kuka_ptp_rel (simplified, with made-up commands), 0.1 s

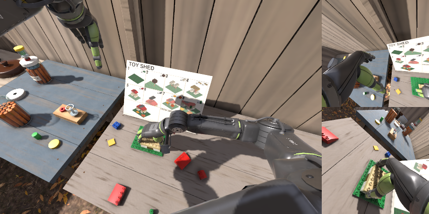R joints 41 41 -70 112 47 -52 9, 389 -53 48, -1 1 -100, 52 85 1, 91, tips 15 -6 124, 24 100 125, 7 100 125, -10 43 56, -22 42 51. L joints 104 24 -74 94 -111 97 -114, 528 56 431, 0 0 -100, -100 0 0, 96, tips 15 12 123, 21 -106 124, 4 -106 125, -13 -107 122, -28 -104 102. Torso joints 429. Base. Camera 97 -21 653, 62 -17 -77, -26 -96 0

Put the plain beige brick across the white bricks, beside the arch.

R: PTP_REL {A1 -0.04, A2 0.17, A3 0.05, A4 0.37, A5 -0.08, A6 -0.14, A7 0.18}
R: GRIP(95.7)
R: SET_thumb({thumb_x 0.0, thumb_y -2.1, thumb_z -0.2})
R: SET_middle({middle_x 0.0, middle_y 2.3, middle_z 0.0})
L: PTP_REL {A1 0.01, A2 0.01, A3 0.01, A4 0.05, A5 0.01, A6 0.02, A7 0.03}
